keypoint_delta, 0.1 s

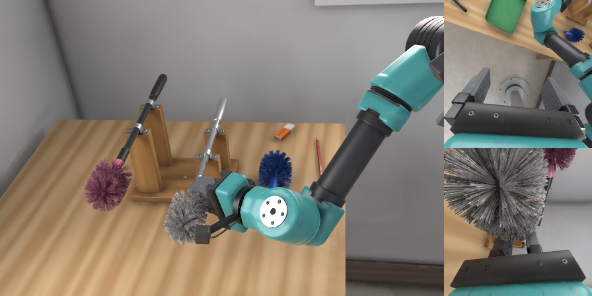R -102 658 775, -76 19 62, -21 -98 4, 24. L 259 431 559, -44 90 9, 6 -7 100, 94. Camera 1575, -6 59 81, 100 10 0

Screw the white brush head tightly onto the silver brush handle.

R493476503525543495503539499 L500500500
